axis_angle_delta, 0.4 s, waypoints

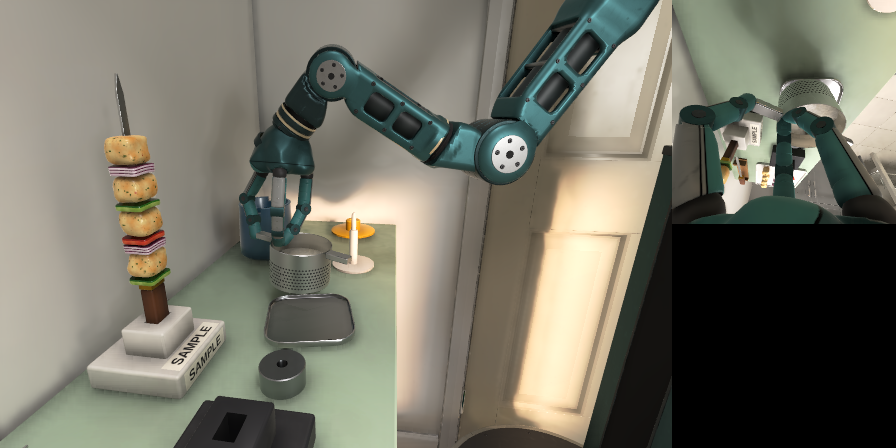R 564 150 114, 4 18 -98, -95 30 1, 21, tips 0 -45 152, 5 3 154, -5 3 154. Camera 381 635 294, 18 -93 -30, -98 -19 0

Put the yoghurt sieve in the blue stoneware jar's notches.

position: 2.4 -5.7 3.9; rotation: 0.02 0.08 -1.00 17.6; gripper: 3.8; thumb: 0.0 2.6 -0.7; index: -3.3 -1.9 -2.9; middle: 3.3 -1.9 -2.9
